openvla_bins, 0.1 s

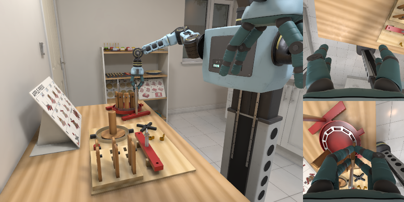R -97 -95 1243, -4 96 27, 99 1 13, 0, tips 19 -5 131, 19 9 130, -19 10 132, -19 -12 132. L 195 -50 325, 0 96 28, -51 -24 82, 112, tips 19 66 131, 19 -66 131, -19 -66 131, -19 66 131. Base. Camera 1212, 0 -96 -28

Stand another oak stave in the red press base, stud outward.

128 130 129 128 128 128 0 128 128 128 128 128 128 128 128 128 128 128 128 128 128 128 128 128 128 255 128 128 128 128 128 128 128 128 128 128 128 128 128 128 128
